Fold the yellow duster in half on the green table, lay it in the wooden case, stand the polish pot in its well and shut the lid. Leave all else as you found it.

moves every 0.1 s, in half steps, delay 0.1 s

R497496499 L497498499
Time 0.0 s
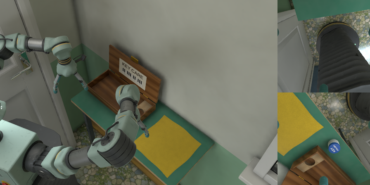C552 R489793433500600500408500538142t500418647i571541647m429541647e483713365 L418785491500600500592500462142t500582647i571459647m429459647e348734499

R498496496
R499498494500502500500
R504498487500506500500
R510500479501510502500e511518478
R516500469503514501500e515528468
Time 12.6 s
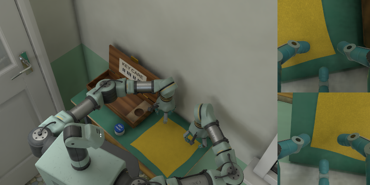C552 R569838444500600500449500586050t500467647i528517647m472517647e584789376 L532838480500600499413500550050t500533647i529483647m471483647e462782474

R499526503 L499526503
R498514501 L497514499
hold
hold
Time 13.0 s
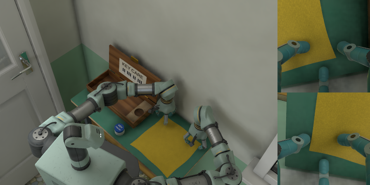C552 R569842444500600500449500586050t500467647i528517647m472517647e584791376 L532842481500600500413500549050t500533647i529483647m471483647e462784473

L497498499
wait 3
R499504498 L498504496
R501508497 L500510496
R501512497 L500512496
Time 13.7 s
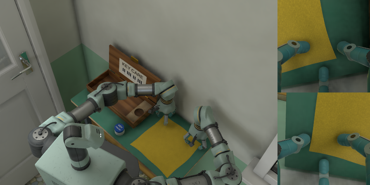C552 R569842444500600500449500586050t500467647i528517647m472517647e584791376 L533842481500600500413500549050t500533647i529483647m471483647e462784473

L501510497
R501508497
R501506497 L499508498
Ri501499501 L499506498
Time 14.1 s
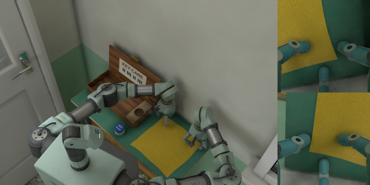C552 R569842444500600501449499586050t500467647i528517646m472517647e584791375 L533842480500600500413500549050t500533647i528484646m471484646e463784472

Rm500499500
Li501498501
R499506498m499499500 Lm501499500
Ri501498501 Li501498502
Lm501499501
Rt500504500i498497501m503497500 Lt500496500i497500501m503501500
R497504499t500505500i497497500m504497500 L498506496t500495500i496501501m504502500
R495504498t500505500i496497500m505498500 L498504492t500495500i495501500m505502500
R492504497t500505500i500499500m505498500 L498504492t500495500i495501500m505502500
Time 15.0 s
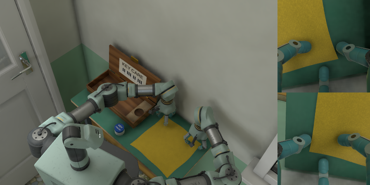C552 R569842444500600501449499586045t500471647i528517646m474514647e584791375 L533842480501600499413501549045t500529647i527486646m473485647e463784472

R490504498t500505500m505498500 L498504492t500495500i495501500m504502500
R488504499t500506500m504497500 L497504490t500495500m505502500
R486504498t500506500m504497500 L497504490t500494500i495501500m505502500
R486504498t500506499m504497500 L496504488t500494500m504502500
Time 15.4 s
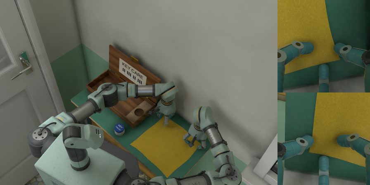C552 R569842444500600500450500586038t500474647i527517646m479512647e584791376 L533842479500600500413500550036t500526647i524488646m478487647e463784473

R484504499t500507499m505498500 L498504488t500494499i496501500m504503500
R486504498t500507500m505498500 L498504488t500493499i495501500m504503500
R486504498t500506500m505498500 L498504488t500494499i496501500m504503500
R486504498t500505500m505498500 L498504488t500495500i496501501m505502500
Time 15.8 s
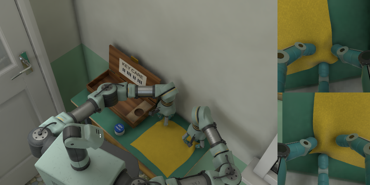C552 R567842444501600500450500586030t500480647i526515646m482509647e584792376 L533842478500600500413500549027t500521647i520490646m482490647e462785473

R484504499t500506500m505497500 L495504487t500496500i496501500
R484504499t500506500m505497500 L495504487t500495500i496501500m507501499
R484504499t500507499m505497499 L495504487t500495500i496501500m507501499
R486504498t500507499m505497499 L497504486t500495500i496501500
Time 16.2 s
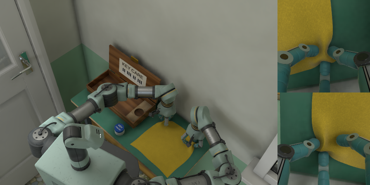C552 R566842444501600500449500586024t500484648i527516646m488506647e584792377 L533842477501600501413500549018t500515647i516492646m483493647e462785473

R486504498t500507499m505497500 L497504486t500495500i496501501m505501500
R486504498t500506499m504498500 L497504486t500495500i497501501m504502500
R486504498t500506500m505497500 L497504486t500495500i496502501m504503500
Rt500507499m506497499 Lt500494499i496502500m505503499
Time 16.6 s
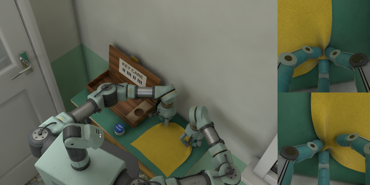C552 R564842444501600500449500586018t500490648i527516646m493504648e583792377 L533842475501600501413500549008t500510647i511494647m488494647e462785473

Rt500505497i496498499m505497497 L497506490t500493499i495503500m506503499
Rt500512494i489493497m513492492 Lt500498499i498501500m507503499
Rt500516491i483490494m519489487 Lt500493497i494503497m508503496
Rt500517491i485491494m520488487 Lt500487494i487507493m515507492
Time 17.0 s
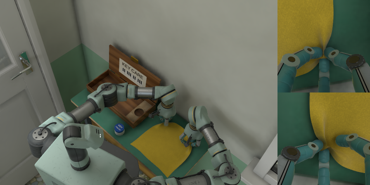C552 R564842444501600500449500586012t500491648i521512645m493505648e583792377 L533842475501600501413500549007t500510649i510495648m488495649e462785473

Lt500482490i482510488m521510487
Rt500517491 Lt500482490i481511487
Li481511488m521511487
hold
R496498500 L497500495
R496490500 L497492495
R500472500499498503500 L499474494498498501500
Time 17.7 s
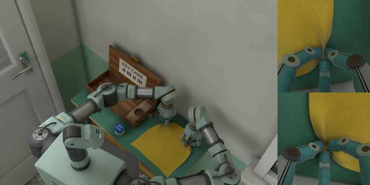C552 R564842444501600500449500586006t500492648i514508642m494505647e583792377 L533842475501600501413500549005t500508648i509495647m489495648e462785473

R503452501m519486487 L500454496498498501500
R507426501 L501426497498498501500
R509406500500498500500m518484487 L502406499498498501500
R510388502 L504388500
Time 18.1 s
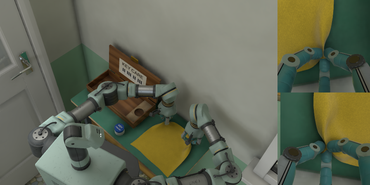C552 R565835444500600500449500586004t500493647i513507641m496508647e584786378 L534835474500600500413500548004t500508648i508495647m489495648e463779473

R510376502498498501500 L506376499
R510368502 L507368501
R510362502 L506364499
R510360502e492396511 L506362499
